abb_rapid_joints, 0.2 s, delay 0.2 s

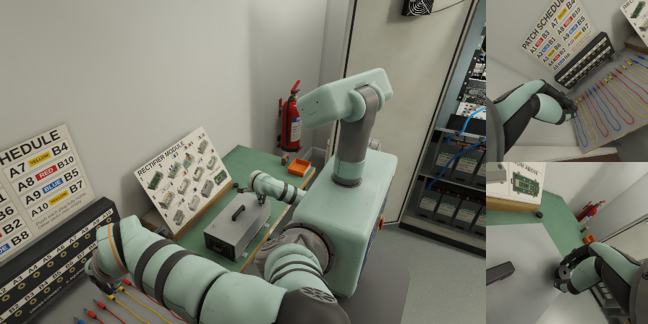R joints 8 12 -21 116 48 -164 154, 362 -253 119, 1 0 -100, 33 -95 0, 23, tips 12 22 104, 20 58 106, 3 57 106. L joints 49 145 -47 129 131 -50 35, 299 442 463, 0 0 -100, -99 -17 0, 0, tips 13 -35 104, 20 -41 105, 5 -41 105. Torso joints 414. Base. Camera -121 598 995, 46 -69 -57, -85 -53 -4
T_ROB_R: MoveAbsJ [8.3,12.2,-20.9,116.2,47.8,-163.6,154.4], vmax, fine, tool0;
T_ROB_R: g_MoveTo 23.4;
T_ROB_R: Set_thumb [11.6,21.5,104.4];
T_ROB_R: Set_index [19.9,58.1,105.9];
T_ROB_R: Set_middle [3.4,57.0,105.6];
T_ROB_L: MoveAbsJ [48.5,144.9,-47.1,128.5,130.9,-50.4,35.2], vmax, fine, tool0;
T_ROB_L: g_MoveTo 0.0;
T_ROB_L: Set_thumb [12.6,-35.4,104.0];
T_ROB_L: Set_index [20.2,-41.5,105.1];
T_ROB_L: Set_middle [5.0,-41.3,105.0];
Set_torso [413.9];
Set_base [0.0,0.0,0.0];

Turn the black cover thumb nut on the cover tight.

T_ROB_R: MoveAbsJ [8.3,12.2,-20.9,116.2,47.9,-163.6,154.3], vmax, fine, tool0;
T_ROB_R: g_MoveTo 36.0;
T_ROB_R: Set_thumb [12.6,14.5,104.5];
T_ROB_R: Set_index [19.9,63.8,105.9];
T_ROB_R: Set_middle [4.8,63.1,105.6];
T_ROB_L: Set_thumb [12.8,-39.1,102.8];
T_ROB_L: Set_index [19.6,-39.8,104.5];
T_ROB_L: Set_middle [5.5,-39.7,104.9];
